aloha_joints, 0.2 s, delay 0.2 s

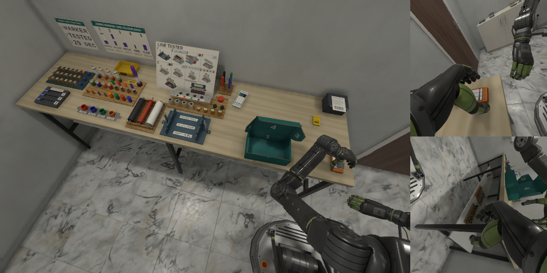R joints 14 56 -59 121 44 -30 -46, 332 -120 744, 48 8 -87, -5 100 6, 46, tips 15 16 124, 21 77 125, 4 78 125, -12 78 122, -27 80 109. L joints 35 20 -28 95 74 -82 -30, 456 30 891, -14 -27 -95, -31 92 -22, 70, tips 15 -4 124, 21 -89 125, 4 -89 125, -12 -90 122, -28 -92 108. Torso joints 414. Base. Camera -37 589 1783, 47 15 -87, 27 -96 -2
[0.611, 0.341, -0.488, 1.663, 1.283, -1.428, -0.524, 0.73, 0.015, -0.004, 0.124, 0.021, -0.089, 0.125, 0.004, -0.089, 0.125, -0.012, -0.090, 0.122, -0.028, -0.092, 0.108, 0.249, 0.984, -1.028, 2.115, 0.771, -0.517, -0.805, 0.48, 0.015, 0.016, 0.124, 0.021, 0.077, 0.125, 0.004, 0.078, 0.125, -0.012, 0.078, 0.122, -0.027, 0.080, 0.109, 0.414, 0.000, 0.000, 0.000]

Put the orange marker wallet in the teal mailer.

[0.914, 0.148, -0.651, 1.108, 1.274, -1.506, -0.910, 0.73, 0.015, -0.005, 0.124, 0.021, -0.089, 0.125, 0.004, -0.090, 0.125, -0.012, -0.090, 0.122, -0.027, -0.092, 0.108, 0.247, 0.985, -1.028, 2.116, 0.771, -0.516, -0.805, 0.48, 0.015, 0.016, 0.124, 0.021, 0.077, 0.125, 0.004, 0.078, 0.125, -0.012, 0.078, 0.122, -0.027, 0.080, 0.109, 0.414, 0.000, 0.000, 0.000]
